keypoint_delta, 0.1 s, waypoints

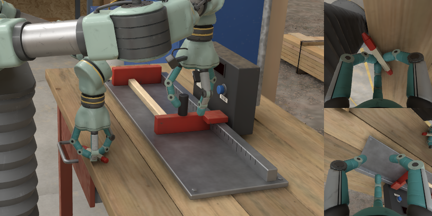R 93 418 1141, 0 100 0, -34 0 94, 60, tips 0 -38 147, 33 19 146, -33 19 146. L -152 634 1278, -1 100 0, 72 0 69, 12, tips 0 21 133, 9 -6 133, -9 -6 133. Camera 619, 2 35 93, 100 -5 0

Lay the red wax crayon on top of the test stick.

R501500500501501496498501504t500500500i502501500m500500500 L499501501499499495506499502t500499500i495504500m499500499
